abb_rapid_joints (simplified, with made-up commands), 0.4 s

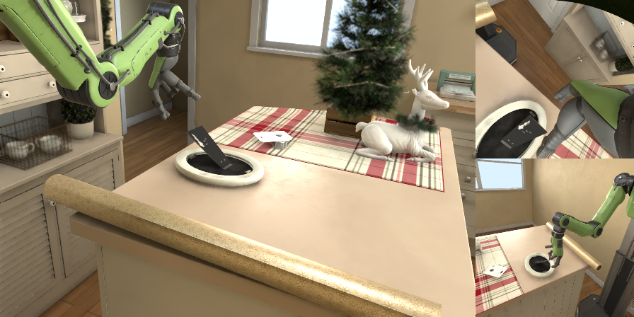R joints 35 -5 83 -105 -95, 588 -155 159, 24 -54 -81, 3 84 -55, 96, tips 15 -12 123, 24 106 124, 6 106 125, -10 41 66. Torso joints 941. Camera -283 -699 443, 85 36 -39, 41 -91 5
MoveAbsJ [34.8,-4.7,82.6,-105.3,-94.6], v10, fine, tool0;
g_MoveTo 96.0;
Set_thumb [15.4,-12.5,122.9];
Set_index [23.9,105.6,124.4];
Set_middle [6.4,106.3,125.4];
Set_ring [-10.1,40.5,65.6];
Set_torso [941.4];

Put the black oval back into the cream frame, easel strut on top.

MoveAbsJ [38.0,-7.4,85.9,-112.4,-92.9], v150, fine, tool0;
Set_thumb [15.3,-12.5,123.3];
Set_index [23.8,105.6,124.6];
Set_middle [6.4,106.5,125.3];
Set_ring [-10.0,40.5,65.1];
